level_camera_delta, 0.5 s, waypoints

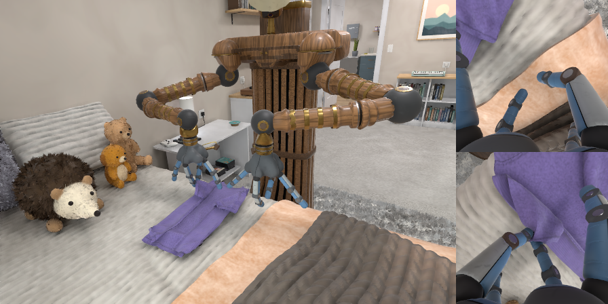R -177 551 1039, 1 100 0, -43 1 -90, 0, tips 0 -11 183, 116 0 177, -1 8 182, -116 0 177. L 97 524 832, -1 100 0, 53 0 85, 34, tips 0 27 179, 146 0 158, 0 -27 179, -144 0 159. Base. Camera 618, -3 37 93, 100 7 0

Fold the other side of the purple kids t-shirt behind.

R505496499500498500500t500521488i500500500m500477486r500500500 L500500500500500500499t500500500i500500500m500500500r498500498 B500500500
